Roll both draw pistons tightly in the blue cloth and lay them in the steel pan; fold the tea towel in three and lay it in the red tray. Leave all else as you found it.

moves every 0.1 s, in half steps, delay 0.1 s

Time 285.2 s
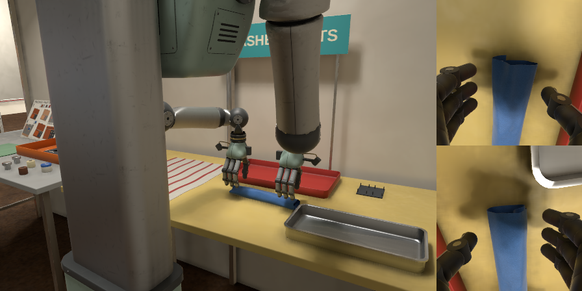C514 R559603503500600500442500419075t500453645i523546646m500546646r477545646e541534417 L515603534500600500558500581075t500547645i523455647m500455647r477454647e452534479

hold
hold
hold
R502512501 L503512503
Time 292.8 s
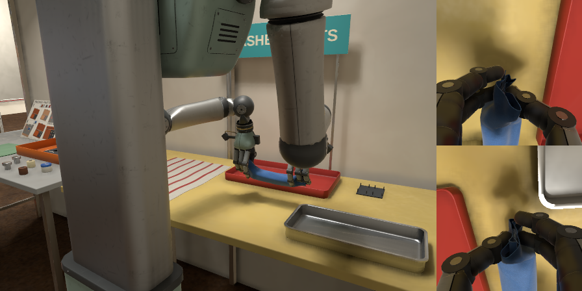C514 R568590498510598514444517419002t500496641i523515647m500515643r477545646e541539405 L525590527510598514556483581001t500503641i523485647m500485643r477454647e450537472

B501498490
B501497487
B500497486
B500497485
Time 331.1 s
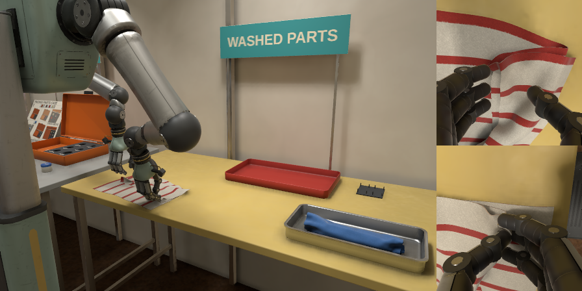C514 R437611515514597522448526419000t500493645i523497643m500508649r477496643e475536431 L398604567506599512548487587042t500530645i523471646m500471647r477471647e341500598

L498538496
L497534497
L498526499
L500516500
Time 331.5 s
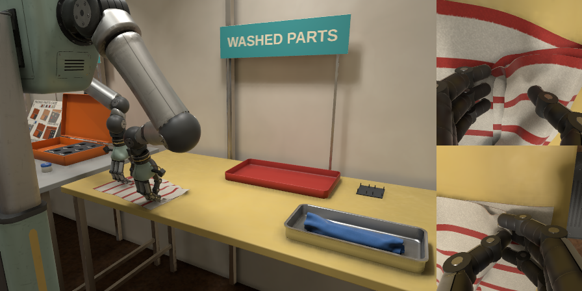C514 R437611515514597522448526419000t500493645i523497643m500508649r477496643e475536430 L399612566506599512547487587042t500531645i523471646m500471647r477471647e342504596

hold
hold
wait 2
L497498497t500498500i500501500m500502500r500502500
Lt500495500i500505500m500505500r500505500
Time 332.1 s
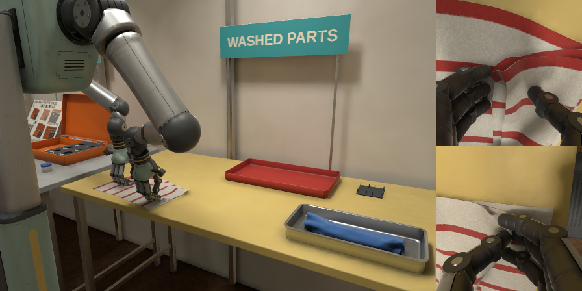C514 R437611515514597522448526419000t500493645i523497643m500508649r477496643e475536430 L399613566506599512547486587042t500531645i523471646m500471647r477471647e341505596

L497500497t500495500m500505500r500505500
L495500496t500495500i500505500m500505500r500505500
Lt500495500i500504500m500505500r500505500
L498500496t500495500i500504500m500505500r500505500
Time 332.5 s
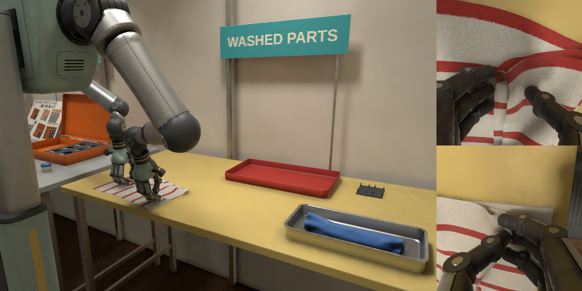C514 R437611515514597522448526419000t500493645i523497643m500508649r477496643e475536430 L398613566506599512547486587032t500526645i523476646m500476647r477477647e341505596

L498500496t500495500i500504500m500505500r500505500
L497500495t500495500i500504500m500505500r500505500
Lt500495500i500504500m500505500r500505500
L497500497t500495500i500504500m500505500r500505500
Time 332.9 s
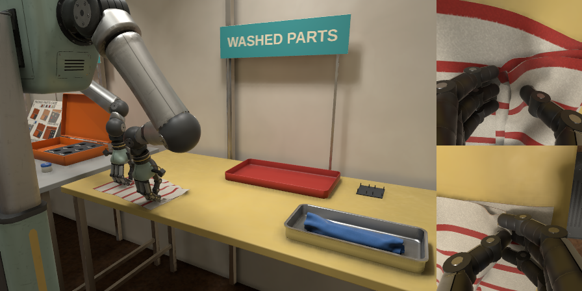C514 R437611515514597522448526419000t500493645i523497643m500508649r477496643e475536430 L398614565506599512547486587020t500520645i523481646m500482647r477483647e341505595

L497500497t500495500i500504500m500505500r500505500
L495500496t500495500i500504500m500505500r500505500
Lt500495500i500504500m500505500r500505500
L498498496t500495500i500505500m500506500r500505500
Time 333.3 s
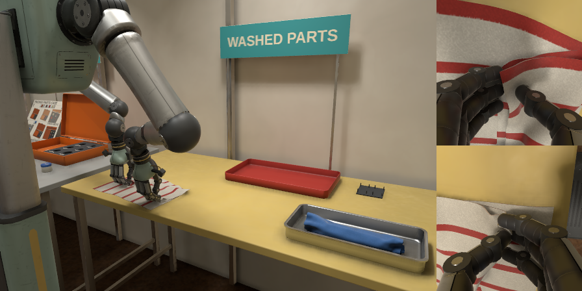C514 R437611515514597522448526419000t500493645i523497643m500508649r477496643e475536430 L398614565506599512547486587010t500516645i523485646m500487647r477488647e341505595

L498498496t500495500i500505500m500506500r500505500
L498500496t500495500i500505500m500506500r500506500
L497500497t500495500i500505500m500506500r500506500
Lt500494500i500505500m500507499r500506500
